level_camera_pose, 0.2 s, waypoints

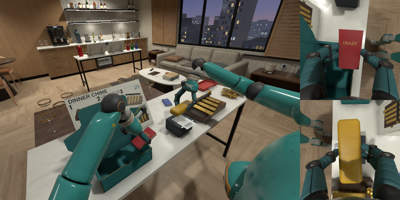R 166 403 637, -35 88 -31, -66 1 75, 51, tips 0 -34 145, 12 33 146, -12 33 146. L -45 418 425, 31 89 33, 66 5 -75, 50, tips 0 33 145, 12 -33 147, -12 -34 146. Base. Camera 1366, -2 49 87, 100 4 0
R541601409465588469434501575051t500500500i500500500m500500500 L489604356531589533566505425050t500500500i500500500m500500500 B500500500

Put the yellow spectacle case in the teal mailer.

R542601409465588469434500575036t500517496i500486497m500486497 L489604356531589533566505425035t500483496i500517496m500510498 B490533496
